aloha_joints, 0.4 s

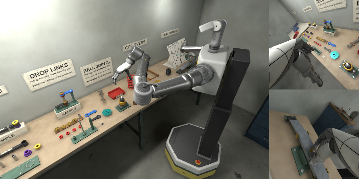R joints -11 73 -1 93 62 -115 163, 284 -746 81, 0 -1 -100, -96 -28 0, 5, tips 17 36 122, 19 65 123, 7 48 68, -11 47 60. L joints 65 71 -47 128 62 -115 108, 589 342 368, 0 0 -100, -67 -74 0, 104, tips 9 10 133, 25 -112 135, 6 -113 135, -11 -113 131. Torso joints 708. Base. Camera 28 1125 987, 41 -69 -60, -88 -48 -5
[1.127, 1.248, -0.820, 2.241, 1.087, -2.011, 1.877, 1.00, 0.009, 0.010, 0.133, 0.025, -0.112, 0.135, 0.006, -0.113, 0.135, -0.011, -0.113, 0.131, -0.195, 1.277, -0.013, 1.631, 1.083, -2.007, 2.845, 0.05, 0.017, 0.036, 0.122, 0.019, 0.065, 0.123, 0.007, 0.048, 0.068, -0.011, 0.047, 0.060, 0.708, 0.000, 0.000, 0.000]

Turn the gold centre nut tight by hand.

[1.128, 1.248, -0.818, 2.241, 1.089, -2.011, 1.877, 1.00, 0.009, 0.010, 0.133, 0.025, -0.112, 0.135, 0.006, -0.113, 0.135, -0.011, -0.113, 0.131, -0.179, 1.295, -0.029, 1.603, 1.142, -2.006, 2.897, 0.08, 0.017, 0.031, 0.122, 0.019, 0.068, 0.123, 0.007, 0.048, 0.068, -0.011, 0.047, 0.060, 0.708, 0.000, 0.000, 0.000]
